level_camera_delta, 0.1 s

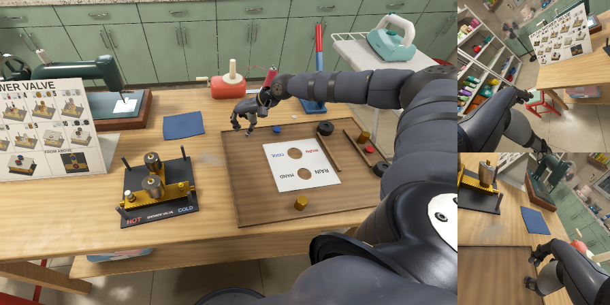R 52 530 555, -1 100 -1, -89 0 47, 26, tips 15 26 124, 24 67 125, 6 67 125, -10 40 66, -21 39 59. L -524 275 -102, 0 100 0, 65 0 -76, 96, tips 15 12 123, 21 -106 124, 4 -106 125, -13 -107 122, -28 -104 102. Base. Head -30 50. Camera 589, 0 77 64, 100 0 0

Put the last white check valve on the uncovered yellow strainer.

R516505512500500500501t500500500r500500500l500500500 L499500500t500500500 B500500500
